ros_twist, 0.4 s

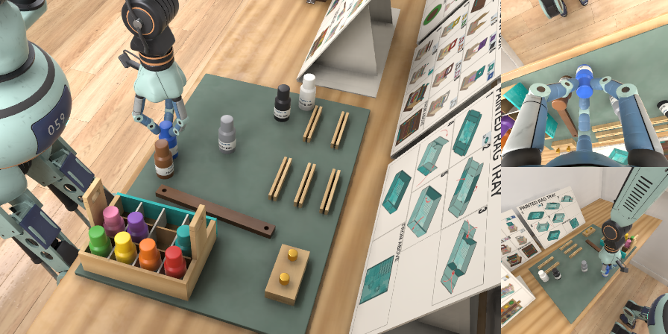R 316 -15 89, 1 0 -100, 79 61 1, 21, tips 0 -18 146, 16 9 146, -16 9 146. Base. Camera 676 -772 821, -17 68 -72, 97 26 2

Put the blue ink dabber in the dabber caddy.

twist: {linear: {x: 0.002, y: -0.007, z: 0.140}, angular: {x: 0.00, y: 0.00, z: -0.04}}
gripper: {position: 0.006}
thumb: {thumb_x: 0.000, thumb_y: 0.004, thumb_z: 0.000}
index: {index_x: -0.006, index_y: -0.003, index_z: -0.003}
middle: {middle_x: 0.006, middle_y: -0.003, middle_z: -0.004}
cmd_vel: {linear: {x: 0.000, y: 0.000}, angular: {z: 0.000}}
